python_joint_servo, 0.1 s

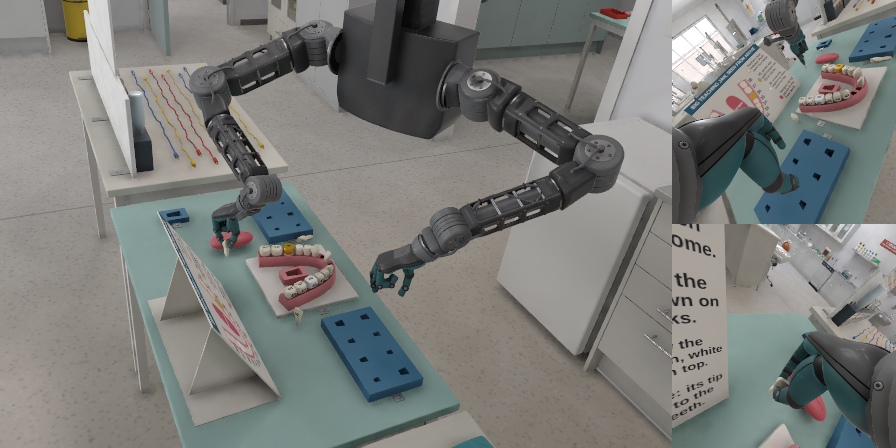R joints 68 34 -102 99 53 -104 158, 456 -203 99, 1 1 -100, 8 -100 -1, 4, tips 15 32 124, 16 59 126, 7 44 63, -10 42 56. L joints 56 81 -83 120 90 -35 -30, 414 271 174, 1 0 -100, -51 86 -1, 29, tips 15 -16 125, 15 -76 126, 7 -44 75, -10 -40 66. Torso joints 467. Base. Camera 1443 750 1082, -71 -44 -55, -58 81 9
right.servo_j([1.186, 0.585, -1.786, 1.734, 0.918, -1.810, 2.764])
right.gripper.move(0.004)
right.move_thumb(0.015, 0.032, 0.124)
right.move_index(0.016, 0.059, 0.126)
right.move_middle(0.007, 0.044, 0.063)
right.move_ring(-0.010, 0.042, 0.056)
left.servo_j([0.976, 1.416, -1.446, 2.087, 1.576, -0.615, -0.523])
left.gripper.move(0.029)
left.move_thumb(0.015, -0.016, 0.125)
left.move_index(0.015, -0.076, 0.126)
left.move_middle(0.007, -0.044, 0.075)
left.move_ring(-0.010, -0.040, 0.066)
torso.move(0.467)
base.move(0.000, 0.000, 0.000)

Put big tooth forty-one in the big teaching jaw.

right.servo_j([1.211, 0.578, -1.775, 1.839, 0.924, -1.875, 2.764])
right.gripper.move(0.000)
right.move_thumb(0.016, 0.044, 0.121)
right.move_index(0.018, 0.047, 0.122)
right.move_middle(0.007, 0.045, 0.063)
left.move_ring(-0.010, -0.040, 0.065)
